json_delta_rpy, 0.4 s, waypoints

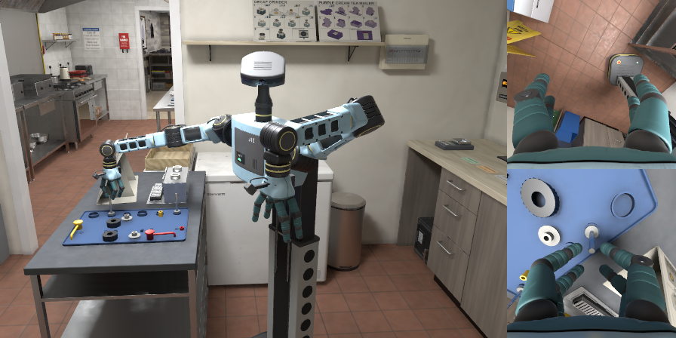R 456 -623 102, 0 0 -100, 39 -92 0, 24, tips 19 -20 131, 19 20 131, -19 20 131, -19 -20 131. L 346 478 367, 0 0 -100, 0 -100 0, 112, tips 19 66 131, 19 -66 131, -19 -66 131, -19 66 131. Base. Camera 916 1228 820, -53 -79 -31, -83 55 1

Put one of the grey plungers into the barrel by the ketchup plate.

{"right": {"position": {"x": -0.1, "y": -0.5, "z": -4.4}, "rotation": {"roll": -0.1, "pitch": -0.5, "yaw": 0.0}, "grip": 0.22, "thumb": {"thumb_x": 0.1, "thumb_y": 0.5, "thumb_z": 0.7}, "index": {"index_x": 0.0, "index_y": 0.3, "index_z": 0.1}, "middle": {"middle_x": 0.0, "middle_y": -0.2, "middle_z": 0.6}, "ring": {"ring_x": 0.0, "ring_y": -0.1, "ring_z": 0.1}}, "left": {"position": {"x": -0.2, "y": 0.0, "z": 0.0}, "rotation": {"roll": 0.0, "pitch": -0.1, "yaw": 0.0}}, "base": {"forward": 0.2, "left": 0.1, "turn_left": 0.0}}
